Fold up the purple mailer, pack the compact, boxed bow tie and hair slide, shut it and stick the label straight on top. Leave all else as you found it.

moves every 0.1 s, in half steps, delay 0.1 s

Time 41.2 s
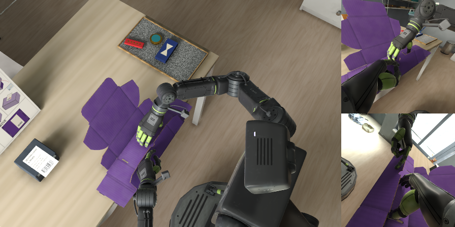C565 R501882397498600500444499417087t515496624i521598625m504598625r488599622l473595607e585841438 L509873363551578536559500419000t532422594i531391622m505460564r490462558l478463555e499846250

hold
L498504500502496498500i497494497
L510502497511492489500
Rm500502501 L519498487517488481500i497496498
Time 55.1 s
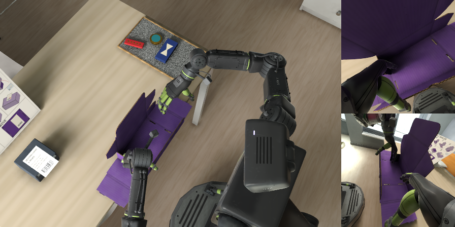C565 R528864425510594468410495458096t515479618i521615619m504616620r488616616l472611598e617825449 L492874366538592495580464453096t515515621i521396625m506393624r483392620l472399604e489842282

R477538581480540493500
R456548578480540495500
R452546569482538495500
R470528538490524497500
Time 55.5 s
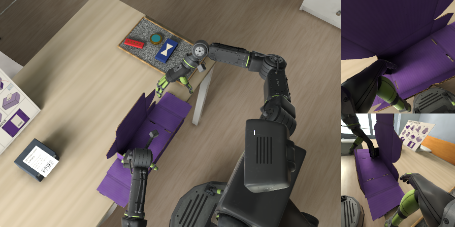C565 R523873442503588452401496487096t515479618i521615619m504616620r488616616l472611598e618827448 L492874366538592495580464452096t515515621i521396625m506393624r483393620l472399604e489842282

R489510509
Lt500499500
R500498496
hold
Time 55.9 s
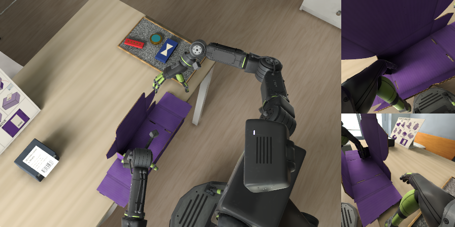C565 R520875445500586450400497494096t515479618i521615619m504616620r488616616l472611598e614830447 L492874366538592495580464452096t515515621i521396625m506393624r483393620l472399604e489842282

hold
R498498498
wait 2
R500498498
L506518492
L506522492
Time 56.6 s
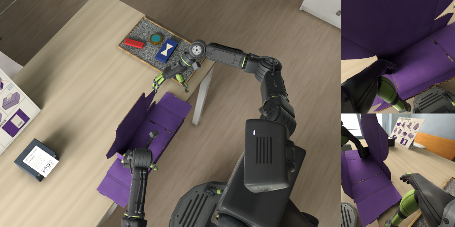C565 R520875445500587450400497494096t515479618i521615619m504616620r488616616l472611598e614830447 L492874366538592495581465452096t515515621i521396625m506393624r483393620l472399604e489842282

L506522492
L506522492
hold
hold
R482506461500504500500e500500500
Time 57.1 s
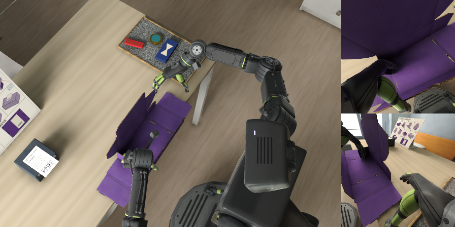C565 R520875445500587450400497494096t515479618i521615619m504616620r488616616l472611598e614830447 L492874366537593496581466452096t515516621i521396625m506394624r483393620l472399604e489842282

R468514424500510500500e504504498
R481514419502520498500
R504508432504528498500
R521504445506534500500
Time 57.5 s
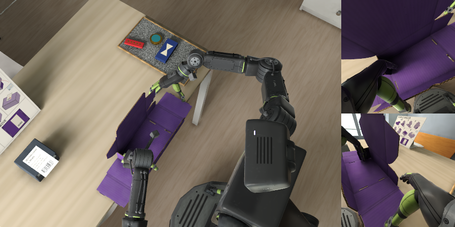C565 R516878434497587451400498502096t515479618i521615619m504616620r488616616l472611598e616830447 L492874366537593496581466452096t515516621i521396625m506394624r483393620l472399604e489842282

R527502449506536500500
R523500453504538498500i501500500
R515500455504540498500
R506502460504542498500
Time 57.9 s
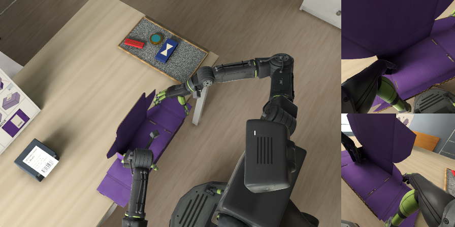C565 R521878423485589457404497528096t515479618i520615619m504616620r488616616l472611598e626824448 L492874366537593496581466452096t515516621i521396625m506394624r483393620l472399604e489842282

R500502466504540498500i501498501
R497500482504526498500
hold
Rt504500500
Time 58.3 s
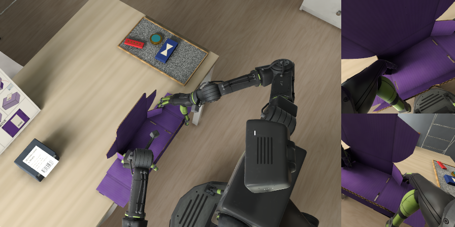C565 R522879417476591465414497551096t512479618i521615619m504616620r488616616l472611598e627829445 L492874366537593496581466452096t515516621i521396625m506394624r483393620l472399604e489842282

hold
R494500498500502500500t504506503m500493503r500495503l500491506
R490500497500502498500t503511506m500487505r500489505l500487508
R488500497r500489505l500492505
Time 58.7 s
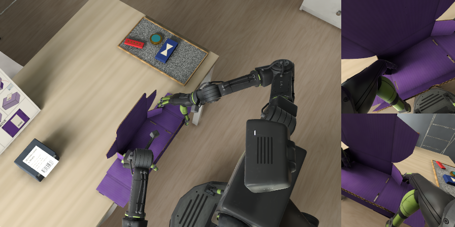C565 R522878417476590465414497551096t512479618i521614619m504615621r488615617l472609599e627829445 L492874366537593496581466452096t515516621i521396625m506394624r483393620l472399604e489842282

R486500499500502498500t502501501i499500500m500489502r500490503l500496502
R486498501t501498499m500498501r500497501l499504498
R486498499500500498500t500514503i499493503m500496501
R486498499500500498500t501533505i500486505m500494501
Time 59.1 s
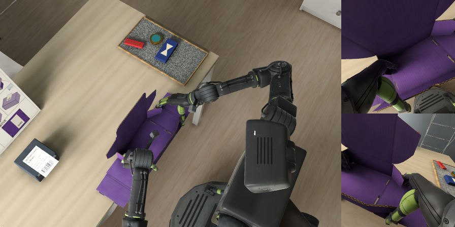C565 R519878417476591465415498552096t515485622i521614619m504601625r488603622l473598606e625832444 L492874366537593496581466452096t515516621i521396625m506394624r483393620l472399604e489842282

R488496499498500498500t501543503i500481505m500489500
R488496499t501531500i500484503m500489500
R486498499500500498500t501525497i500475506m500484499r500491500l501493503
R488498499t502524491i500473502m500472497r500480500l501484506
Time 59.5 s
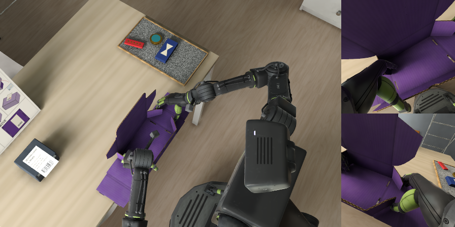C565 R517878417477590464415499552059t515522626i520599624m504592626r488603622l472603603e622833444 L492874366537593496581466452096t515516621i521396625m506394624r483393620l472399604e489842282

R488496499500500498500t501511495i500477499m500477498r500471500l501473505
R486496495498500498500t501500498i500490497m500488499l500479503
R481498481t500494503i501494498m500492501r500480500l500480500
R478498467t500493503i501499500m500495501r500487500l500488500
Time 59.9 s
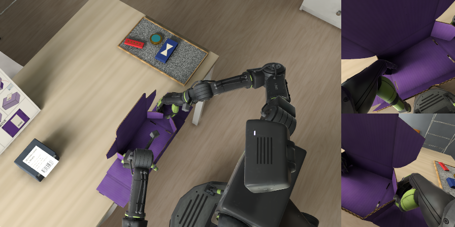C565 R514877417478591464415501552016t515539620i520573625m504567624r488576622l473578609e619835444 L492874366537593496581466452096t515516621i521396625m506394624r483393620l472399604e489842282

R474500456t500466505i501521501m500517503r500516501l499512500
R475500455t501464503m500532500r500530500l500529497
R475500455i500520500m500530500
R477500455t502474500i501515499r500514498
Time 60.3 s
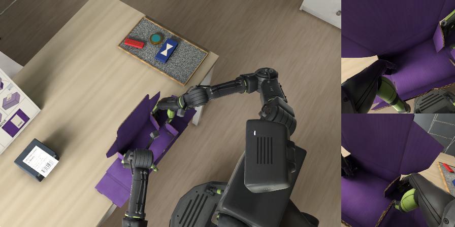C565 R509877411478591464415500552039t513526625i520580627m504579627r488583623l471584610e613841441 L492874366537593495581466452096t513516620i521396625m506395624r483393620l472399604e489842282

R477502451t502473500
R481500451m500502500
R491500453t501471501i504514499
R502500458
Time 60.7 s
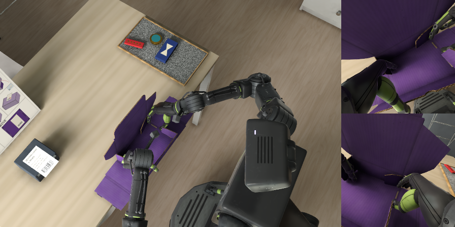C565 R505877406477591466416499555048t516528624i518584627m500597625r487597622l473596607e607846438 L492874365537593495581465453096t513518619i521396625m503396624r483395620l472399604e489842282

hold
R504500470
hold
Rt496469500
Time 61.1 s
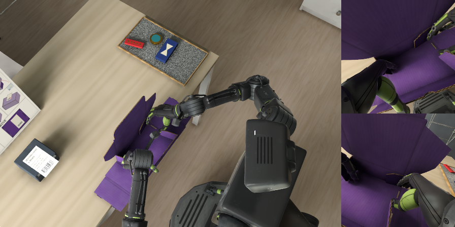C565 R506877404476591467417499556050t519529625i519588627m498599624r486598621l473596607e607847437 L492874365538593495581465453096t511519619i521396625m503397624r484396621l472399604e489842281

R499500476
R499500488
R498498500
R498498500
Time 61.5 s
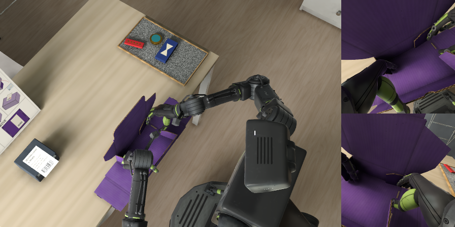C565 R506877404477591466417499556049t518528625i520587627m499598625r486597622l473596607e607847437 L492874365538592495581465453096t511519619i521396625m504396624r484396621l472399604e489842281

hold
hold
hold
Rt501497500
Rt501498500
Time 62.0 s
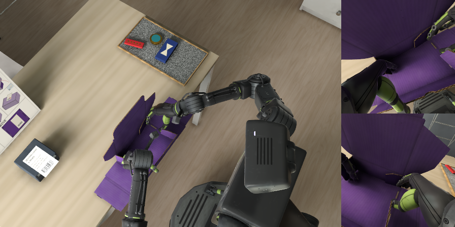C565 R505877405477591465416500554049t518528625i521586627m500597625r487597622l473596607e607846438 L492874365538592495581465453096t512519619i521396625m504396624r484396621l472399604e489842281

hold
Rt501493501i500506499m504497500
Ri500504499m504495500
hold
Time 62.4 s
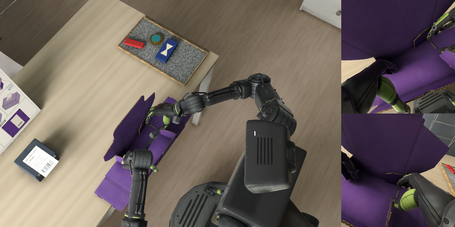C565 R506877405478591465415500553048t518532623i521589627m500600625r487597622l473596607e608846438 L492874365538592495581464453096t512518620i521396625m504397624r484396621l472399604e489842282

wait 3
R504498504498500500500
R507500516498502500500
R513500525
R518498531500502500500
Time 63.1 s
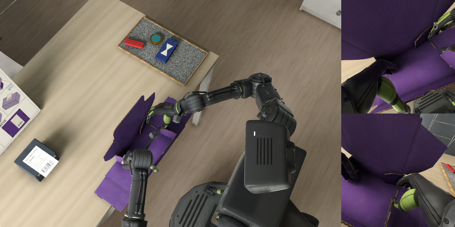C565 R506877406477591464416500554045t519532623i521588627m504596625r487597622l473596607e609845439 L492874365538592495581464453096t513518620i521396625m504397624r484396621l472399604e489842282

R526498534
R532496534
R538494534
R534494528
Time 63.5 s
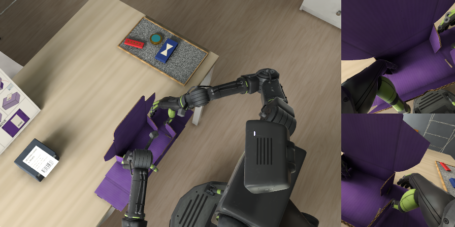C565 R512877413477591465417500555052t518527624i521593626m504595625r487597622l473596607e616840442 L492874365538592495581464453096t513517620i521396625m504397624r484397621l472399604e489842282

hold
hold
R498500500
hold
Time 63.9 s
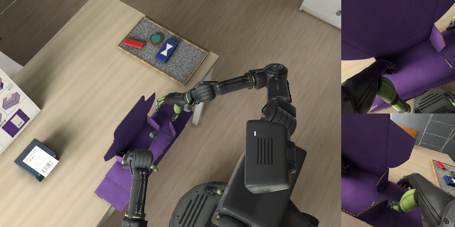C565 R516876417477591465417500555055t519524625i521593626m504595625r487597621l473596607e622835444 L492874365538593495581465453096t514516620i521396625m504397624r484397621l472399604e489842282

L498500500500500500500
hold
hold
hold
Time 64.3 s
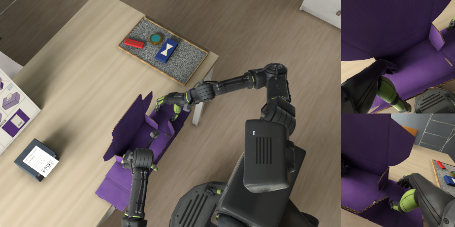C565 R516877417477591464417500555055t519524625i521593626m504595625r487597621l473596607e622835444 L491874366536593495582466453096t516516621i521396625m505396625r485398621l472399604e489842282

hold
R504498500 L508512494502500492500
R506498502 L512522493501500488500
R504498500502502502500 L512524493
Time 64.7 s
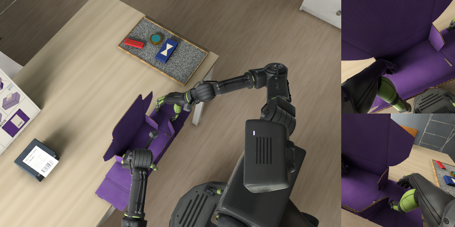C565 R517876418477591464417500555055t519524625i521593626m504595625r487597622l473596607e622834444 L492874366538592496581465453096t516516621i521396625m504395624r484397621l471399604e489842282

R502498500 L510524493499502490500
R500498500500500500500 L510522495
hold
R498500500
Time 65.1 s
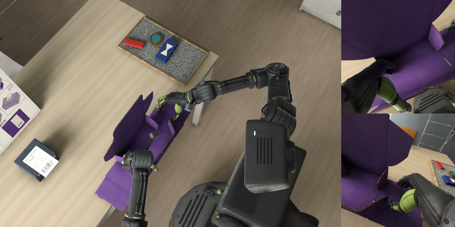C565 R517876418476591465417499556055t519524625i521593626m504595625r487597621l473596607e623834444 L492874365537593496581465453096t516516621i521396625m504394623r484396621l472399604e490843281

Rt496480500i500497500m500495501r500493500l500496502
R496502496500498500500t496473500i500503500m500502501r500501500l500502499
R492502494m500503500r500501500
R490502491500498500500r500504500
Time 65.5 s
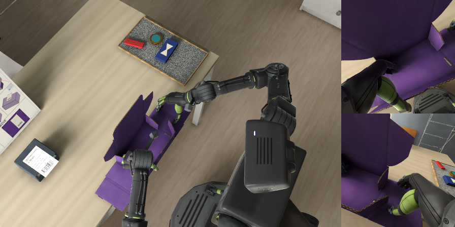C565 R517877417476591465416499555075t515504625i521594626m504594626r487595622l473594607e623834444 L492874365537593496581465453096t516516621i521396625m504394623r484396621l472399604e490843281

R493502490500496500500t500496499
R493502490l499502499
R493500490
R495500490
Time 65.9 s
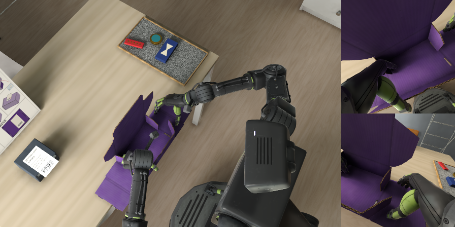C565 R515877416477591464415499553085t515497624i521596626m504597625r487597622l473596606e621836443 L492874365537593496581465453096t516516621i521396625m504394623r484396621l472399604e490843281

R495500488
R495500488
R493498488
R485498477
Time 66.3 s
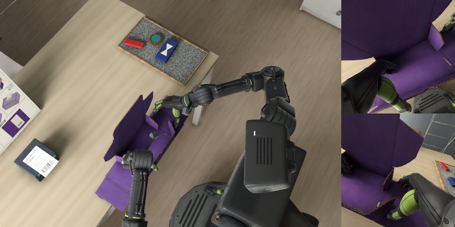C565 R514877413477591464415499553085t515497624i521596626m504597625r487597622l473595607e619838442 L492874365537593496581465453096t516516621i521396625m504394623r484396621l472399604e490843282

R476498463
R472500458
R474500458
R476500461
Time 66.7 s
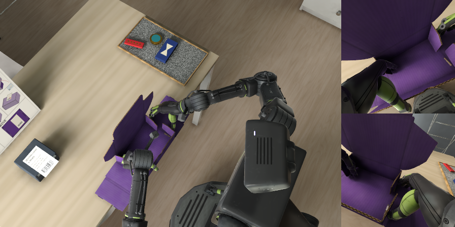C565 R510877406477591464415499553085t513497624i520596626m504597625r487597622l473595607e614843440 L492874365537593496581465453096t516516621i521396625m504394623r484396621l472399604e490843282

R476500459t503500500
R480500463i501501499
R486498469t505499500i501502499
R493498480t504498500
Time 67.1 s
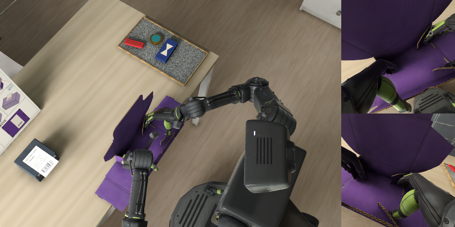C565 R506877399477591465415499553083t514498624i521596625m503596625r487597622l473595607e606849436 L492874365537593496581465453096t516516621i521396625m504394623r484396621l472399604e490843282

R496500492t504498500
Ri500500501
Rt502498500m501502500
Rt501498500i500499500
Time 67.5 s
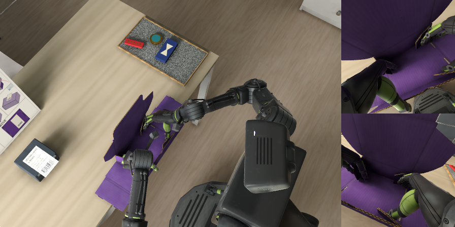C565 R505877397477591464415499553084t517498624i521598625m504596625r487597622l473596607e605850434 L492874365537593496581465453096t516516621i521396625m504394623r484396621l472399604e490843282

Rt500498500
hold
R498502500t499498500m500502500
hold
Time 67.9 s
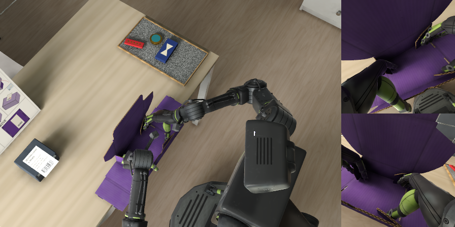C565 R505877397477591464415499553085t517497625i521597625m504596625r487597622l473596607e605850434 L492874365537593496581465453096t516516621i521396625m504394623r484396621l472399604e490843282

Rt498499500
hold
Rt498499499
R504500506
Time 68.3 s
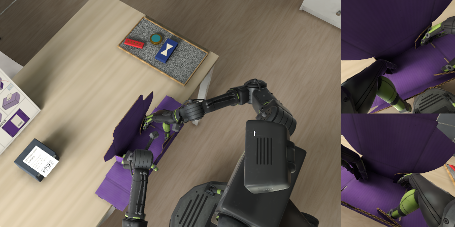C565 R505878397477591465415499553085t516497625i521597625m504597625r487597622l472596607e605851434 L492874365537593496581465453096t516516621i521396625m504394623r484396621l472399604e490843282

R513498523
R520498539
R523498545 L510522495
R529494552m500499500
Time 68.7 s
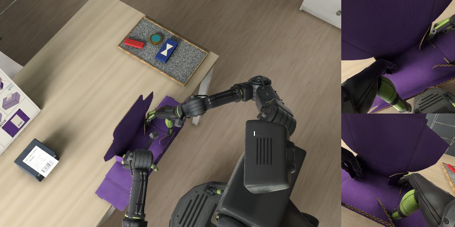C565 R508878403477591464415499553086t515496624i521596625m504598625r487597622l472596607e609848437 L492874365537593496581465453096t516516621i521396625m504394623r484396621l472399604e490843282

R540488564t501500500e558436535
R542486564t500501500
R524490537
R505496510
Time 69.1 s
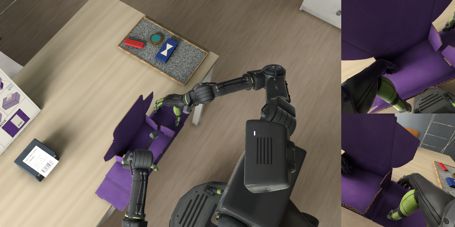C565 R516876416477591464415499553086t515496624i521597625m504597625r487597622l472596606e620836443 L492874365537593496581465453096t516516621i521396625m504394623r484396621l472399604e490843281

hold
hold
R502500500502498500500t500502500i500498500m500499500r500499500l500499501
R520494501506480506500t500512500i500488500m500488500r500488500l500495502
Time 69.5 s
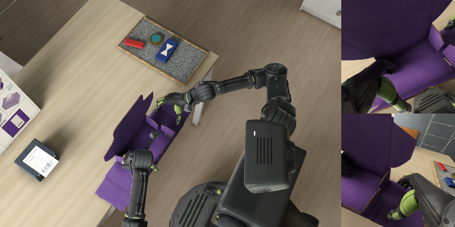C565 R516875416477591464415499553085t515497624i521597625m504597625r487597622l472596606e621835444 L492874365537593496581465453096t516516621i521396625m504394623r484396621l472399604e490843281

R540490504507462512500
R548486507509454515500t500506501i500497501m500499500r500494500l500495502
R548486507509454515500t501518499i500491500m500497499r500497500l500495501
R542488506507460514500t500506500i500496500m500498500
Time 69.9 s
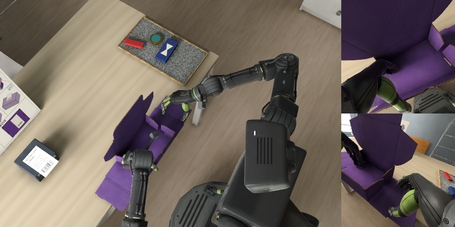C565 R524874417479591464405489529067t515507625i521588626m504589625r488587622l472591609e630822447 L492874365537593496581465453096t516516621i521396625m504394623r484396621l472399604e490843281

R536488506507466512500t501517498i500489499m500492499
R532490506507468510500t500493500i500503500m500498500
R528494504505472512500t500492500
R526498499503476512500
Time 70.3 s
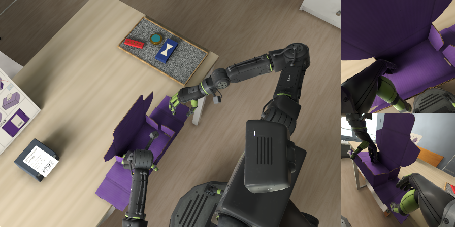C565 R532871419479591463402479503050t515517624i521581625m504584625r488585622l472587609e635807449 L492874365537593496581465453096t516516621i521396625m504394623r484396621l472399604e490843281

R524500497505478512500
R522498497505480514500
R516500495501486512500
R508502492499492510500
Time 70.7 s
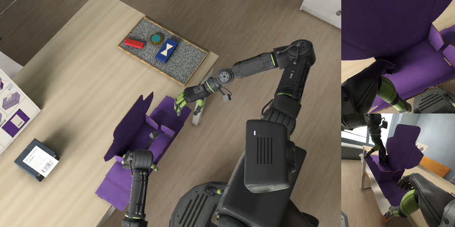C565 R538872419476590463405470488060t515509624i521584626m504585625r488585622l472587609e637802448 L492874365537593496581465453096t516516621i521396625m504394623r484396621l472399604e490843281

R504506494499496510500
R504506494502496508500
R503506490500494508500
R503506488500494508500e502514498
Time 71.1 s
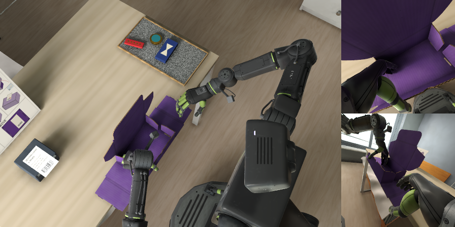C565 R539873418472588462408464485060t515509624i521584626m504585625r488585622l472587609e638801448 L492874365537593496581465453096t516516621i521396625m504394623r484396621l472399604e490843281

R506508494500498508500e516522493
R510506499500500508500e527528485
R510506499499498510500e529530484
R510506499501498510500e529530482
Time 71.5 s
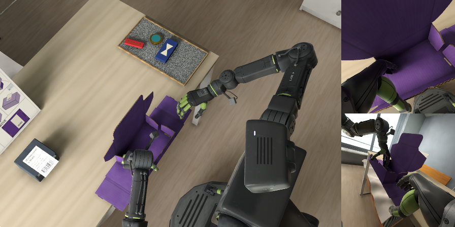C565 R540874417467586461410459484060t515509624i521584626m504585625r488585622l472587609e640804447 L492874365537593496581465453096t516516621i521396625m504394623r484396621l472399604e490843281

R508506496501498510500
R517516491501494520500
R533530486500490536500e567622416
R541540480499490546500e567652380
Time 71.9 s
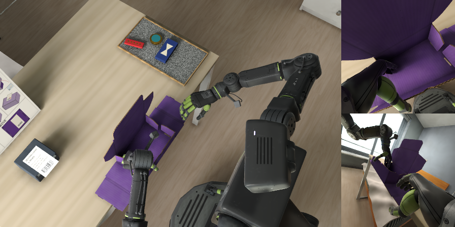C565 R543877416458581460417447480060t515509624i521584626m504585625r488585622l472587609e646813442 L492874365537593496581465453096t516516621i521396625m504394623r484396621l472399604e490843281

R541546478499492548500e541646368
R527548477499500548500e516632363
R515550477499514546500e494620353
R505548478498524542500e476604348
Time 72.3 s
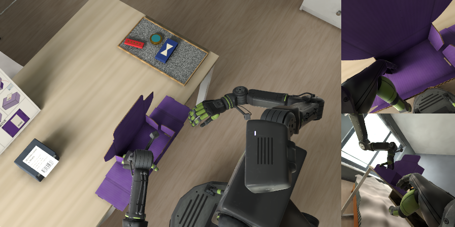C565 R550886411432561459442422479060t515509624i521584626m504585625r488585622l472587609e656844414 L492874365537593496581465453096t516516621i521396625m504394623r484396621l472399604e490843281

R499548480498532538500e460586356
R493548482496534536500e449566375
R493548482496534536500e438554394
R493548484496534536500e429544410
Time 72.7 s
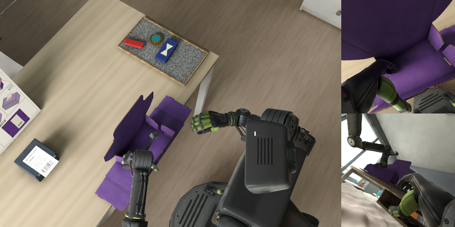C565 R549895407410537476464407492060t515509624i521584626m504585625r488585622l472587609e649863384 L492874365537593496581465453096t516516621i521396625m505393623r484396621l472399604e490843281

R491548481498534534500e420538425
R491532487499524524500
R494514494499510510500
hold
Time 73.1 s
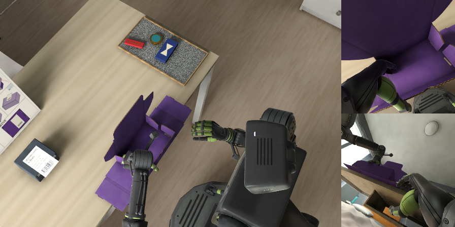C565 R547902404402517495483401499060t515509624i521584626m504585625r488585622l472587609e634871368 L492874365537593496581465453096t516516621i521396625m505393623r484396621l472399604e490843281

hold
hold
hold
R467500514
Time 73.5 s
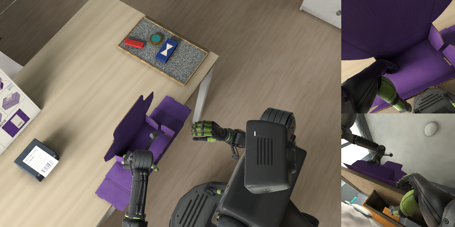C565 R547902404402517495483401498060t515509624i521584626m504585625r488585622l472587609e633871368 L492874365537593496581465453096t516516621i521396625m505393623r484396621l472399604e490843281

R436500528
R426494534
R436486530
R457468522500492494500e499502526
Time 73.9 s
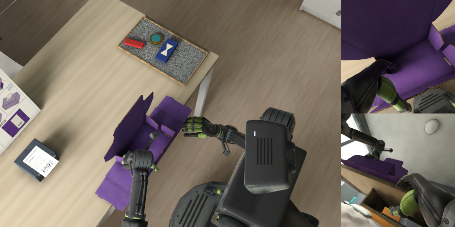C565 R535902409402517495483401498060t515509624i521584626m504585625r488585622l472587609e626873372 L492874365537593496581465453096t516516621i521396625m505393623r484396621l472399604e490843281

R477450513501484488500e530492532
R492444508501476482500
R494444502503470480500
R492448498505466482500m499501501
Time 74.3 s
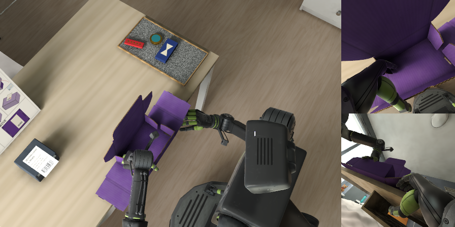C565 R531892411405526482474404495060t515509624i521584626m505584625r488585622l472587609e630872379 L492874365537593497581465453096t516516621i521396625m505393623r484396621l472399604e490843281

R490450497505466484500
R486452495505464486500
R484452493505464488500
R482450491505462490500e487478581
